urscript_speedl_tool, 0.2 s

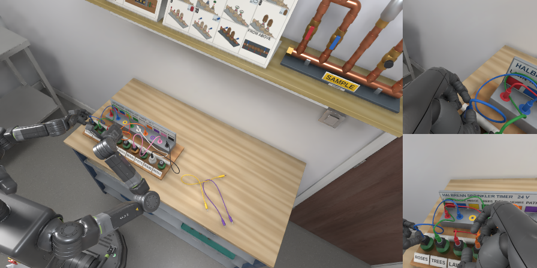R -366 989 647, -58 72 39, 56 0 83, 14, tips 17 27 106, 17 68 108, 6 43 74, -10 40 66, -22 39 60. L -489 1073 778, 62 73 30, 44 0 -90, 3, tips 17 -34 106, 18 -60 108, 7 -43 74, -10 -41 64, -21 -38 59. Base. Camera 2035, 9 83 56, 99 -10 0

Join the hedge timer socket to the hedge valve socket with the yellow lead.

speedl(in_tool([0.000, 0.000, 0.000, 0.00, 0.00, 0.00]), a=5) # right
rq_move(218) # right
set_thumb([0.000, 0.000, 0.000]) # right
set_index([0.000, 0.000, 0.000]) # right
set_middle([0.000, 0.000, 0.000]) # right
set_ring([0.000, 0.000, 0.000]) # right
set_little([0.000, 0.000, 0.000]) # right
speedl(in_tool([0.008, -0.001, 0.005, 0.00, 0.00, 0.00]), a=5) # left
rq_move(255) # left
set_thumb([-0.004, 0.015, 0.000]) # left
set_index([-0.004, -0.016, 0.000]) # left
set_middle([0.000, 0.000, 0.002]) # left
set_ring([0.000, -0.003, 0.003]) # left
set_little([0.001, -0.003, -0.005]) # left
set_base([0.000, 0.000, 0.00])
